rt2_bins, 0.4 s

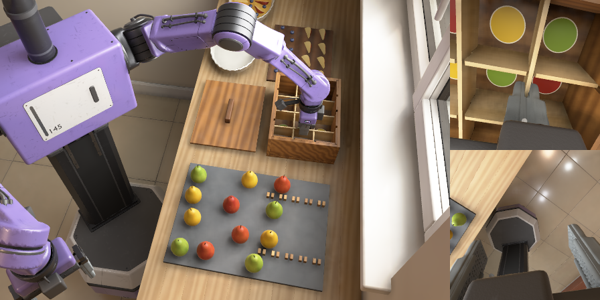R 553 -207 400, 0 0 -100, 0 -100 0, 94. L 395 585 60, 0 0 -100, 70 -71 0, 3. Base. Camera 929 -111 1205, -45 33 -83, 60 80 -1

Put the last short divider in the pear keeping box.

0 128 128 128 128 128 128 0 128 128 128 128 128 128 176 128 128 128
